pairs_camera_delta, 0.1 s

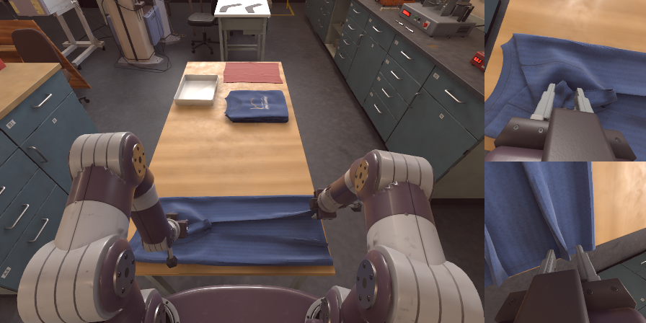R 271 179 823, 0 40 92, 0 -92 40, 40. L -221 217 773, -6 13 99, 100 3 6, 40. Base. Head 0 48. Camera 1571, 0 -67 -74

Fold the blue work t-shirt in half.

R: position x=+0 y=+2 z=-15 rotation rx=-3.6 ry=+0.0 rz=+0.0 | L: position x=+0 y=-7 z=-12 rotation rx=-4.1 ry=+0.4 rz=-0.3 | base forward=+0 left=+0 turn_left=+0.0
